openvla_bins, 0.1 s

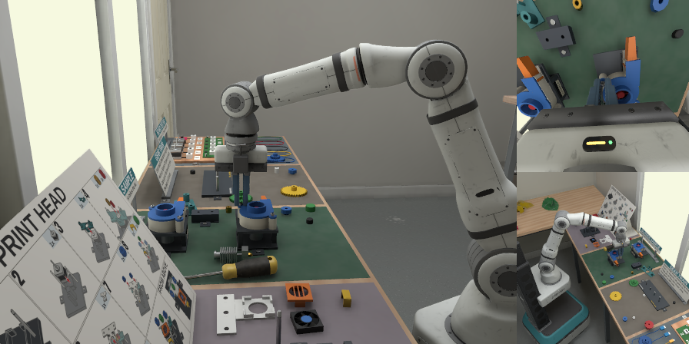R -38 62 963, -1 95 32, 100 1 2, 8. Camera 1244, 1 -95 -31

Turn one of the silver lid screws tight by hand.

128 128 128 128 171 143 0
